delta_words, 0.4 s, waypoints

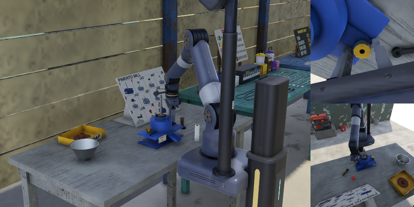R 85 723 2086, 0 100 0, -19 0 98, 37. Base. Camera 817, 0 29 96, 100 1 0

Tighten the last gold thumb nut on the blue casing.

R right 0 ccw 51 B500500500
